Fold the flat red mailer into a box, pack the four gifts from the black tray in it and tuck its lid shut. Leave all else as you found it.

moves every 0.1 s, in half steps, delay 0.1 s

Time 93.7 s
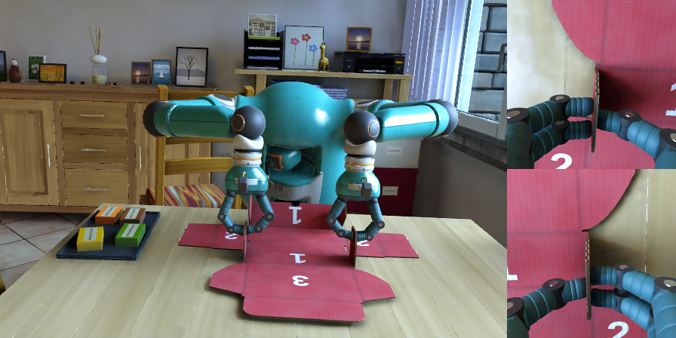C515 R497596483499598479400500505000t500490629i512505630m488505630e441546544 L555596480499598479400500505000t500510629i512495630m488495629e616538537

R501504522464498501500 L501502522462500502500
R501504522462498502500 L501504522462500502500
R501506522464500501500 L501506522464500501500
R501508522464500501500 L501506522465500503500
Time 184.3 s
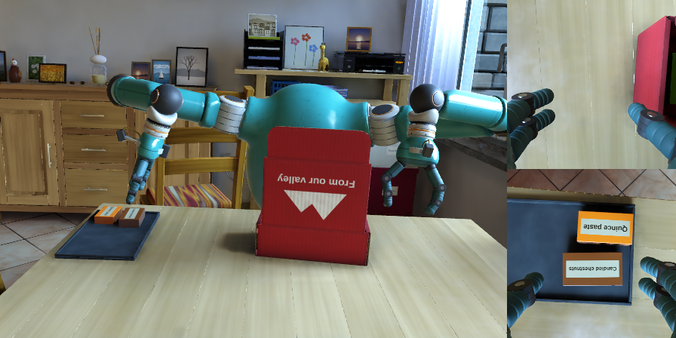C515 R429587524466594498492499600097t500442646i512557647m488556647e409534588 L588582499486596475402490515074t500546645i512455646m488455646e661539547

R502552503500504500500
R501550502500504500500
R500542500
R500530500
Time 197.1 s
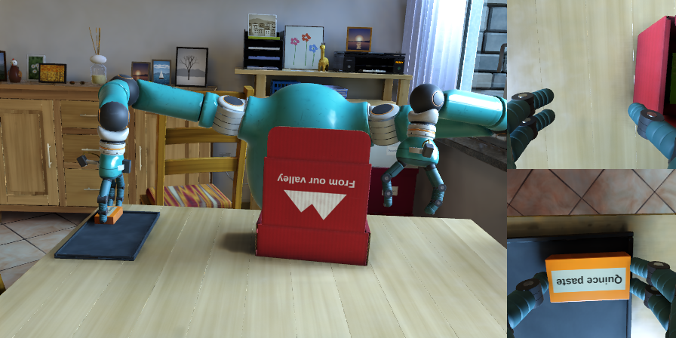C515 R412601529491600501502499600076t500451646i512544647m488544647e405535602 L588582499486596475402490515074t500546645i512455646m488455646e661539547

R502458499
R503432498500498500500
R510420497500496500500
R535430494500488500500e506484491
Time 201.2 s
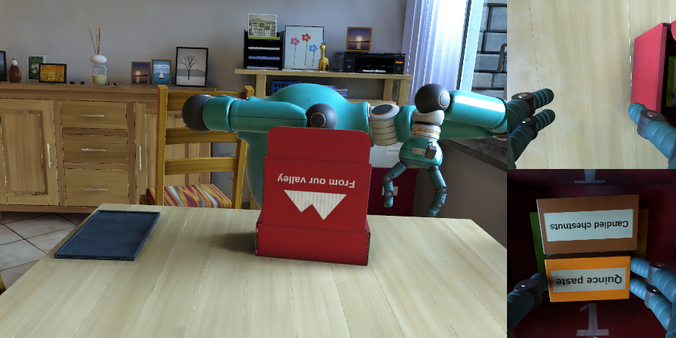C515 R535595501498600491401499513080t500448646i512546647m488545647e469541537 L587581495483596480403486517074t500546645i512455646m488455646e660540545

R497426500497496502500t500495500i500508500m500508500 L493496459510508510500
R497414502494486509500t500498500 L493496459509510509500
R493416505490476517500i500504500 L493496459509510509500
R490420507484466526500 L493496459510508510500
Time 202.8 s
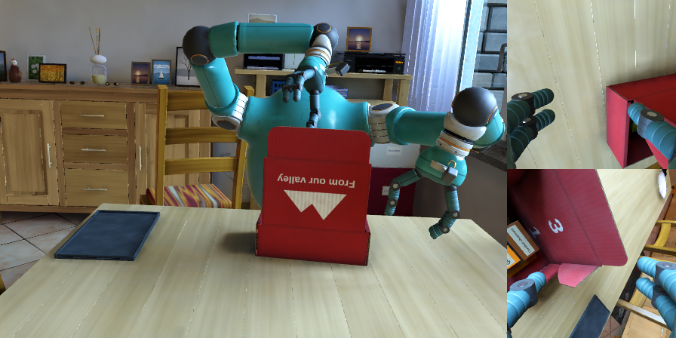C515 R524529497477563426463424447092t500445646i512553647m488554647e464500555 L578578464467594509409466524074t500546645i512455646m488455646e630545523

R477462426483462524500
R474478413488470521500
R478486407490480514500
R482496417493488507500
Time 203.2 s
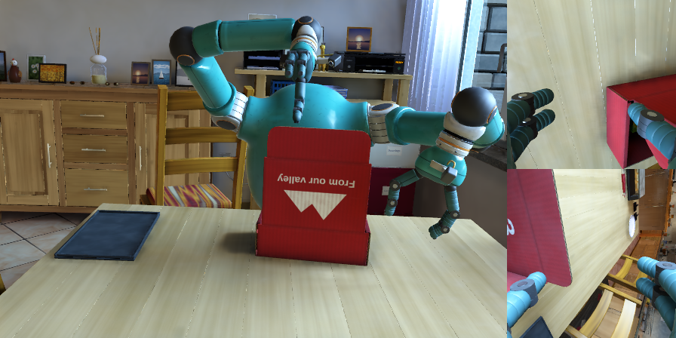C515 R520522483486552416488415449092t500445646i512553647m488554647e458502555 L578578464467594508409466524074t500546645i512455646m488455646e630545523

R490504434
R493504463
R499502488500500500500
hold
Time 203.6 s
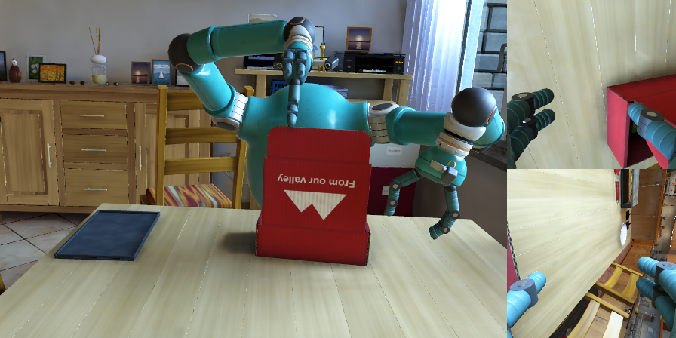C515 R517521469488549414494413451092t500445646i512553647m488554647e458506552 L578578464467594508409466524074t500546645i512455646m488455646e630545523

R501500502
Rt500507500i500496500m500497500
R500508500i500495500m500496500
R500520500
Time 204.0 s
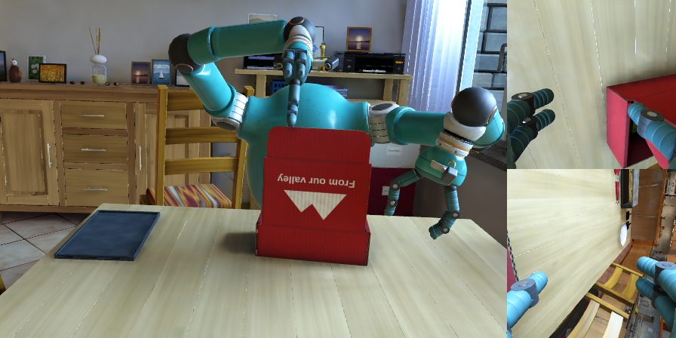C515 R517521469488549414494413451087t500448646i512552647m488553647e458506552 L578578464467594508409466524074t500546645i512455646m488455646e630545523

R500528503i500495500m500496500
R500526507i500496500m500496500
R503522518m500496500
R504524527504500499500t500496500i500499500m500501500
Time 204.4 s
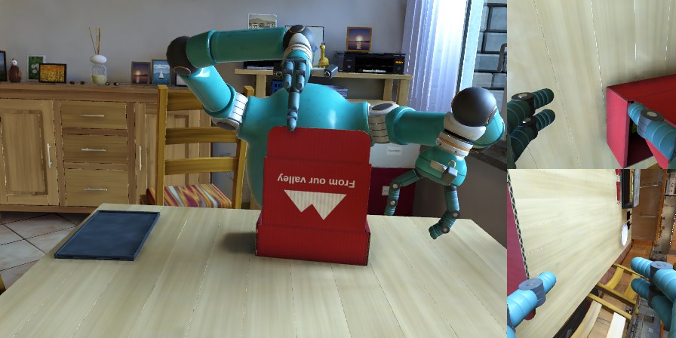C515 R517526471489549414494413451071t500458645i512546647m488547647e457507552 L578578464467594508409466524074t500546645i512455646m488455646e630545523

R505522538507500500500t500502500i500493500m500492500
R506522543507502500500t500492500i500499500m500498500
R506524543506502501500t500489500
R506524543t500485501
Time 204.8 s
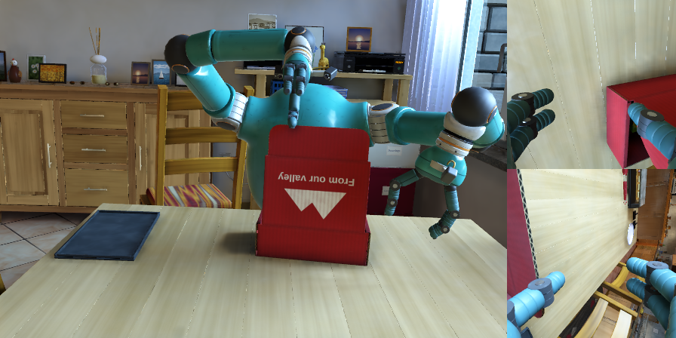C515 R519528480489552416493415448063t500464645i512544647m488544647e455506553 L578578464467594508409466524074t500546645i512455646m488455646e630545523

R506530543506500501500t500483500
R503536539507500500500t500482500
R502536530t500482499
R501538522504500499500t500484499
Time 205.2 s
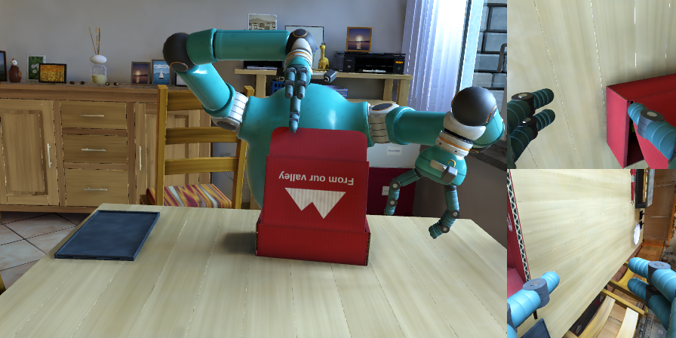C515 R520531489489556418493417445070t500457645i512545647m488545647e454505554 L578578464467594508409466524074t500546645i512455646m488455646e630545523

R499530508503502500500t500487499
hold
R500504500498500501500t500498500
Rt500501501
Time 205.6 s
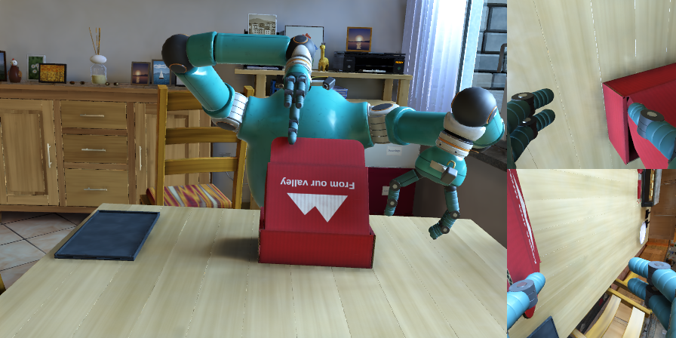C515 R520535491489557419493418443083t500444645i512545647m488545647e454506554 L578578464467594508409466524074t500546645i512455646m488455646e630545523

R500504500500500500500t500497501i500506500m500506500 L497500500
R501512504504496499500t500487500i500515500m500515500 L478500501500498500500
R501520512512492499500t500486499 L455500503497496500500
R500526517518490497500t500489498 L436500504494494499500
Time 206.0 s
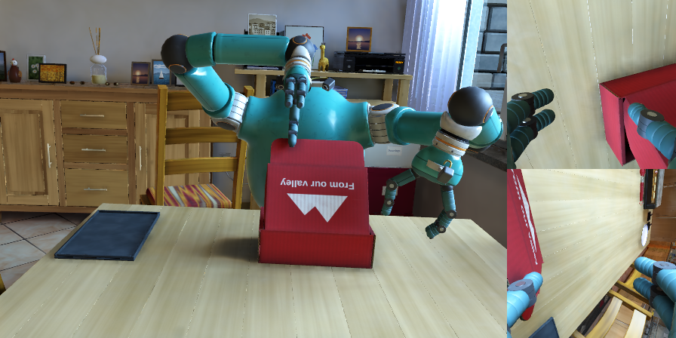C515 R520536492491559420494420441099t500438646i512554647m488554647e453506554 L575578464467594508409466524074t500546645i512455646m488455646e629545522

R501530522520488498500 L426498503493492500500
R501536522523490498500t500497499 L423498506494490502500
R501542522526494499500t500499500 L424500507494492502500
R502548520526498499500t500501500e499508496 L430502508496494501500
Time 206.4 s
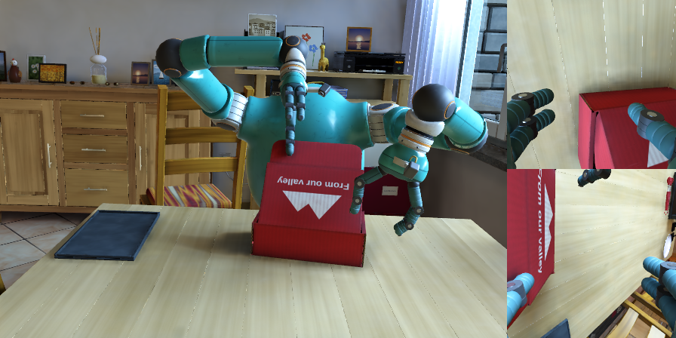C515 R520544496497572430497430429109t500433644i512559647m488559647e450509554 L559578465466594502408467519074t500546645i512455646m488455646e624545520

R501550519529500499500t500502500 L433500513
R500554514532500500500t500502500 L440500519498498501500
R501558512533500498500t500502500 L444502521
R501556509530500498500t500502500 L450504519
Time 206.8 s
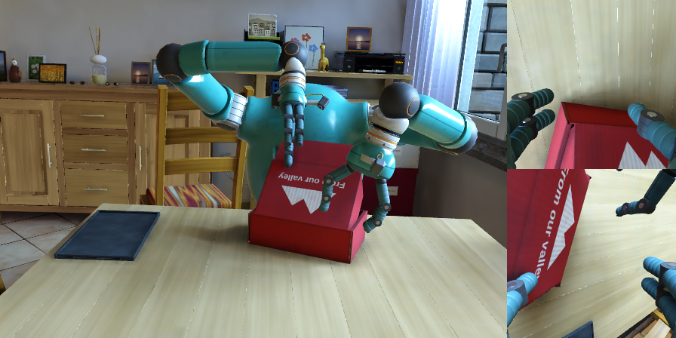C515 R521557501498587451497451413105t500437645i512559647m488559647e451513551 L544578469466594499407467518074t500546645i512455646m488455646e616546518

R500546507526500499500 L460502516
R501526504516500498500 L477500509
hold
R500500500t500499500 L500500500
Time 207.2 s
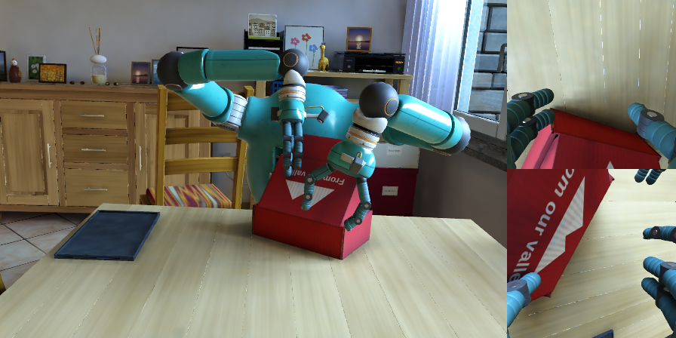C515 R521563502499593462497462407103t500439645i512559647m488559647e452517549 L538578471466594499407467518074t500546645i512455646m488455646e613546517

hold
hold
hold
R481502501501510494500 L514502500
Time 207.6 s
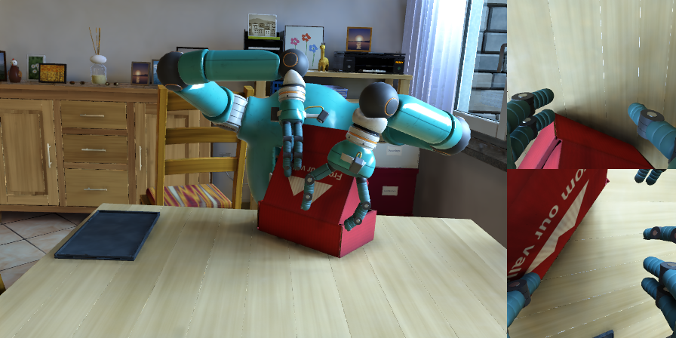C515 R521563502499593462497462408103t500439645i512559647m488559647e451517549 L538578471466594499407467518074t500546645i512455646m488455646e613546517

R461506503505518487500t500500501 L532506500
R445508505509526481500 L548510498
R436510507508532477500 L556512499e547500511
R434512510509534474500 L562512500501502502500
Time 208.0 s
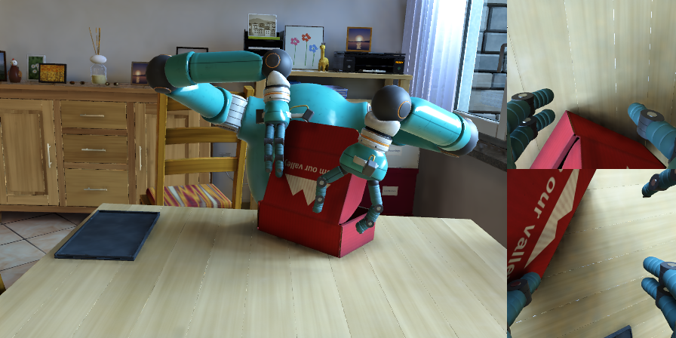C515 R510565503505594466475468408103t500439646i512559647m488559647e440520554 L547580471466594499408466518074t500546645i512455646m488455646e621547519

R434516518510534473500e430520547 L561514503
R441526527510536473500e434518552 L556518509
R451534538510538473500e436522555 L550520518
R459542546512540472500e439526559 L547524528
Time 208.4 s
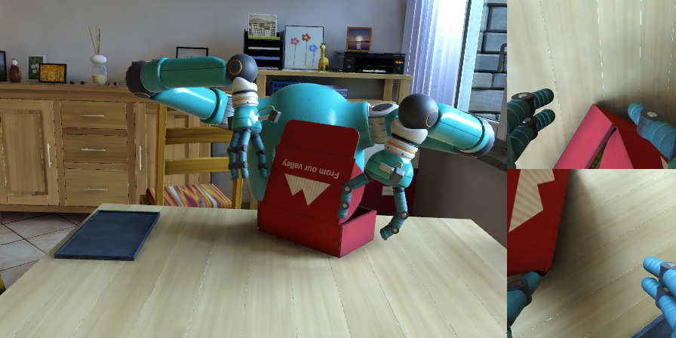C515 R499569507515594470450481416103t500439646i512559647m488559647e429523562 L558583472465594499408466519074t500546645i512455646m488455646e629548522

R464546550512538472500e444524562 L546526533
R477550551509534474500e454518560 L541528537
R492556550508530477500e467522546 L538530539
R510560549507522483500e480520527 L535532539
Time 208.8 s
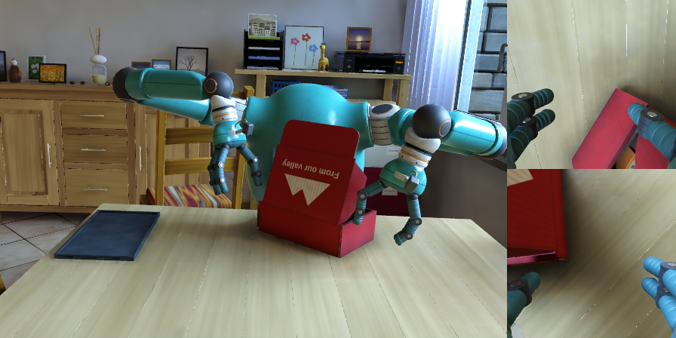C515 R493581519527592471425501434103t500439646i512559647m488559647e415530577 L568590481465594499408466519074t500546645i512455646m488455646e644550530

R524560544505516487500 L532530541
R530556535505514489500 L523526540
R530544525504510492500 L516520536
R527530510502506496500 L504516529
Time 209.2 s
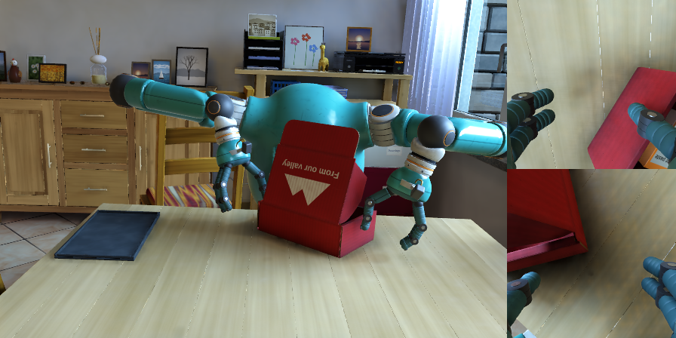C515 R499593527531591471419509442103t500439646i512559647m488559647e414534577 L574595489465594499408466519074t500546645i512455646m488455646e652551536

R523518498 L495510523
R520510493 L491504519
R513506493 L490504514
R508502494 L493504510
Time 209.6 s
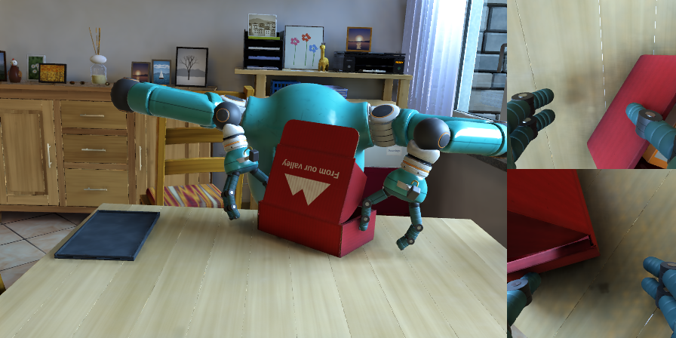C515 R502596527531591472419510442103t500439646i512559647m488559647e416535573 L573596493465594499408466518069t500542645i512455646m488455646e653551537

Rt500500499 Lt500506500
hold
Lt500509500
R503500493 Lt500510501
R498500480500498500500 L496504505502498499500t500511501
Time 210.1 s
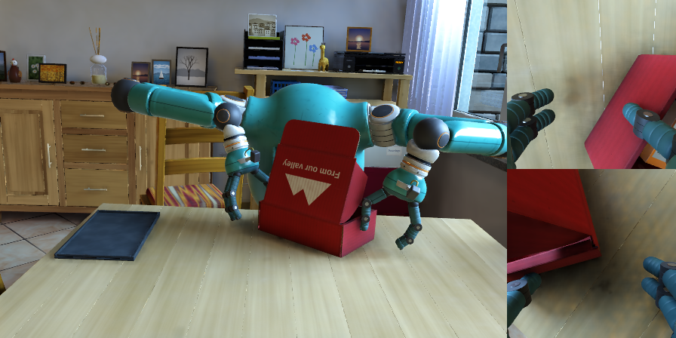C515 R503596527532591472420510442102t500440645i512559647m488559647e416535573 L573596493465594499408466518068t500541645i512455646m488455646e653551537

R493500463500492500500 L496504505502492499500t500512500
R489498444497486500500 L497504502500486500500t500513500
R488498435497482500500t500500501 L497504502500482500500t500514500
R488498428497482500500e514504478 L497504502502480499500
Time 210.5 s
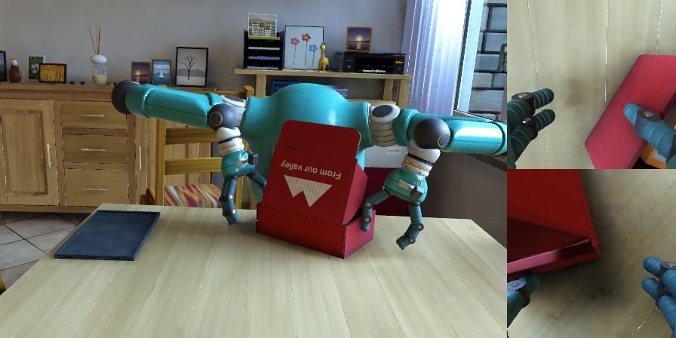C515 R500596518535591477428510432103t500439645i512559647m488559647e417537571 L574597493465594495406465507070t500542645i512455646m488455646e655550539

R489498427499482498500t500501501 L495502503502478499500t500515499
R492498427499482498500 L491502504500478500500
R493498429497482500500 L491502504500478500500t500516499
R495498427496482498500 L489502505500478500500
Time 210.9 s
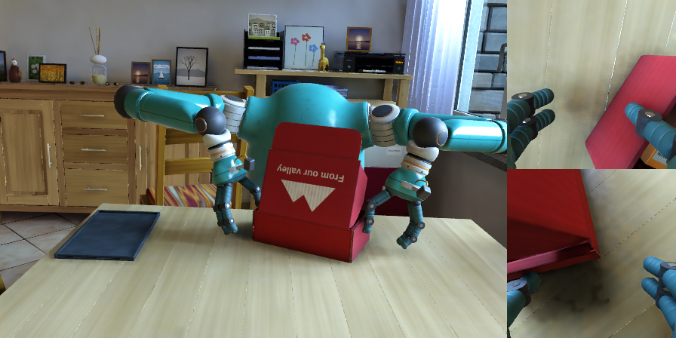C515 R497596504538591484441511420103t500439645i512559647m488559647e421539565 L574597492467594489407466489071t500543645i512455646m488455646e656549540

R498498428496482498500 L486500505500478500500t500516499
R500498428499482498500t500501501 L483500504500480500500t500516499
R503498432499482498500 L483500504500482500500
R504498440497486500500 L483500504500486500500t500516499
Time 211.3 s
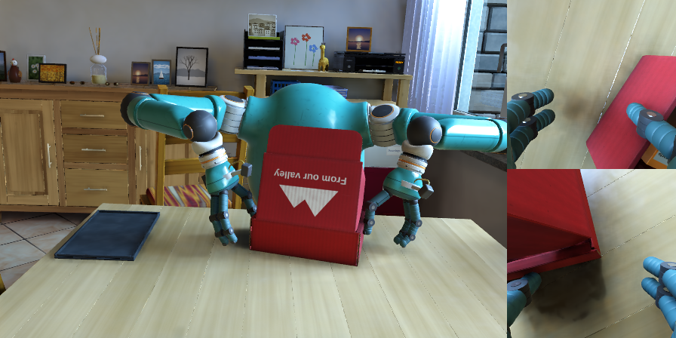C515 R495596492541591490454511412102t500440646i512559647m488559647e426543559 L574597492469594484410466474073t500545645i512455646m488455646e656549540

R506498454497490500500 L483500504500490500500t500516499
R509498471t500501500 L485500503500496500500
hold
hold
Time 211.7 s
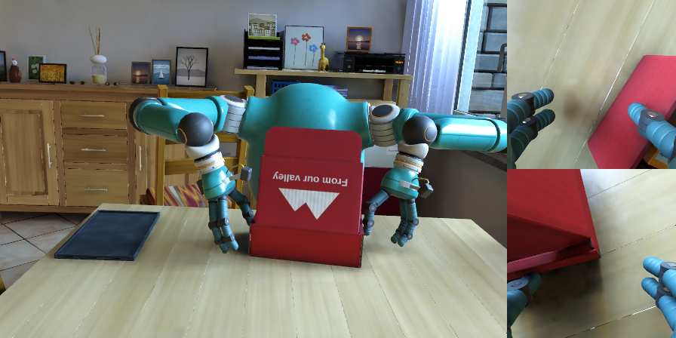C515 R494596485541591494463511408102t500440646i512559647m488559647e433545553 L573597492471594481412466466074t500546646i512455646m488455646e655549539

hold
R505498497 L494498502
R498496497 L502498499
R492494499 L510498500t500514498
R485486496499506498500e491490509 L516498506498504501500t500510498
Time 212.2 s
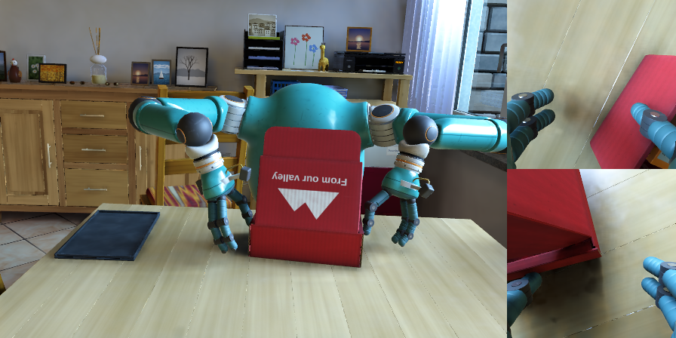C515 R493595484541591493462510408101t500441646i512559647m488559647e432545553 L574597492471594482412466467081t500553646i512455646m488455646e656549540

R482468488497504500500t500499499e498480504 L520496520t500504499
R482448478496502501500e506476498 L521496539t500495500
R485426469494502502500e516468491 L520496555t500488501
R488414462494502502500e527464486 L518496563t500488501
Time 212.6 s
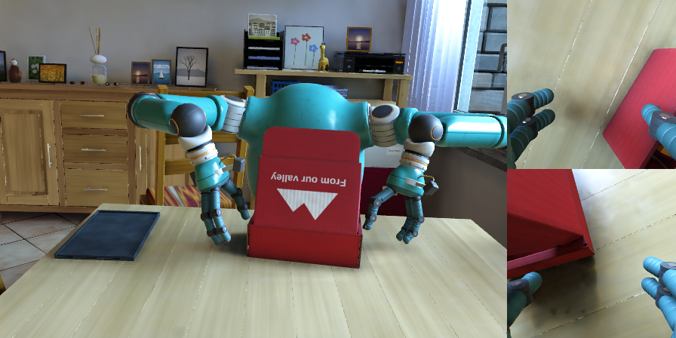C515 R490589482541590490460508409102t500440645i512559647m488559647e432541554 L578596497470594481412465469086t500558644i512455646m488455646e660546544

R494406460493500500500e534458483 L511496563
R502410462493500500500 L500500562500502500500
R516412464492500503500 L483500559499504498500
R534414468491500504500 L468500552496504498500e493494490
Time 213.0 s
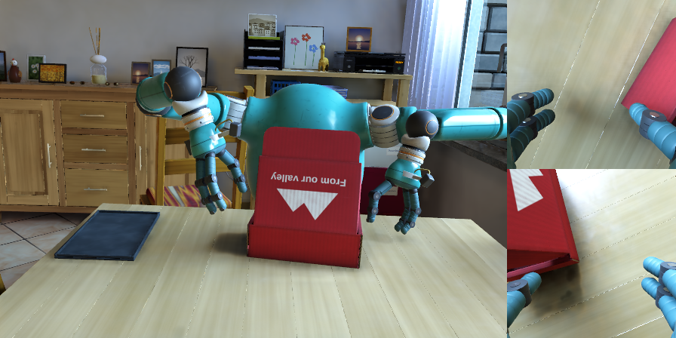C515 R489570474541590486460504409102t500440645i512559647m488559647e439533550 L580596510470594481411466469075t500547645i512455646m488455646e665542552

R547418473490500503500 L458502537e482508471
R558424478491500501500 L453504524
R568438488493500500500 L451504510500500500500
R579450497494500502500 L451504500
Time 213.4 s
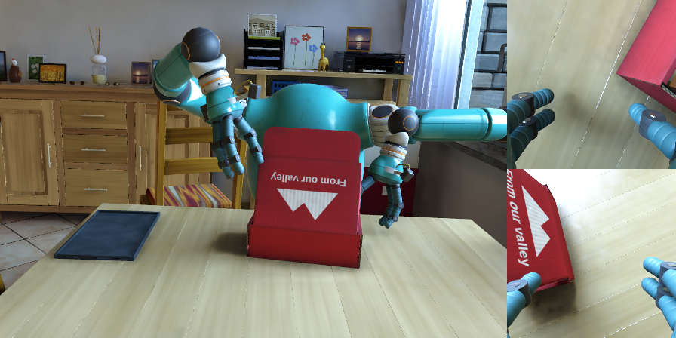C515 R498552468540590480460498409102t500440645i512559647m488559647e452525546 L572596519471593480411466471075t500547645i512455646m488455646e662544547

R586462507 L456504497
R591472514 L466502497
R581480513 L482502498
R564482511
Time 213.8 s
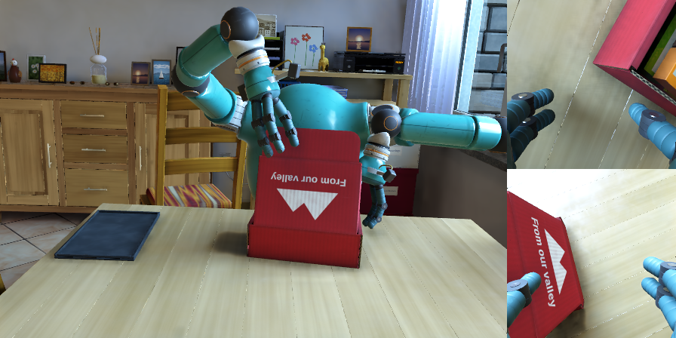C515 R516543469539589478460495409102t500440645i512559647m488559647e463519544 L562597519471593480411466471075t500547645i512455646m488455646e654549538

R535490507 L500500500
R512496503
hold
hold
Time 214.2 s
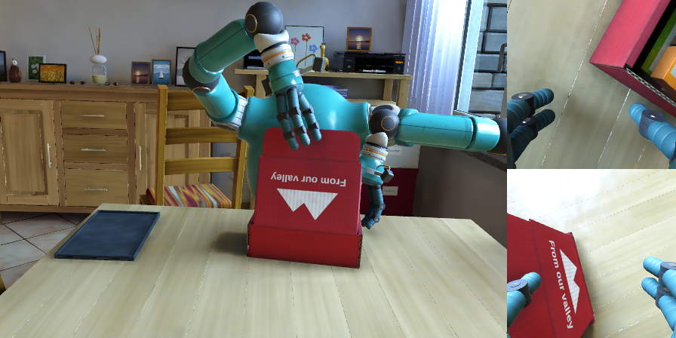C515 R525541471539589478460495409102t500440645i512559647m488559647e468518543 L562597519471593480411466471075t500547645i512455646m488455646e653549537

R499504506 L497500495
R498506511 L492500489
R499506516 L490500485
R501506522500498503500 L490500485
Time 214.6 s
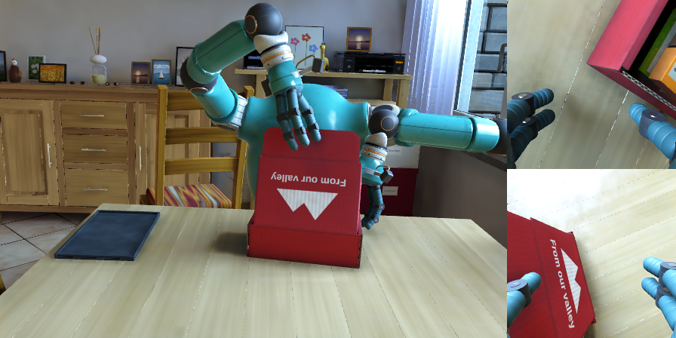C515 R525542472539589478460495409102t500440645i512559647m488559647e465518544 L561597517471593480411466471075t500547645i512455646m488455646e652550536

R505512531499496508500 L494500492
R510518542498496511500
R513520545498494514500
R514524547497494517500
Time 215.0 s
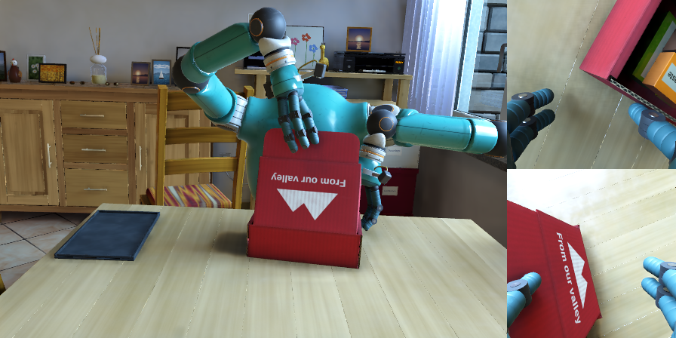C515 R526544479534591477462491408102t500440645i512559647m488559647e460517545 L560597516471593480411466471074t500546645i512455646m488455646e651550535

R513528545497494517500t500499501
R514532544497494517500e495488506
R512536541498494518500
R512538538498494518500
